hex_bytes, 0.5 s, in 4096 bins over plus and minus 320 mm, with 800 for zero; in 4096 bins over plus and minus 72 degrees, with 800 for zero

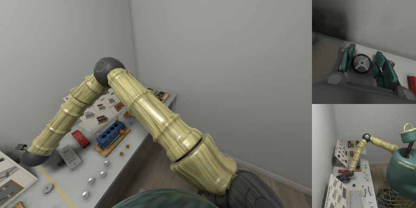R -674 583 315, -70 60 39, 49 0 87, 57. Base. Camera 622, 0 60 80, 100 0 0

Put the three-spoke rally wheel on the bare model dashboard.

89B96A6857A5800844990800800800
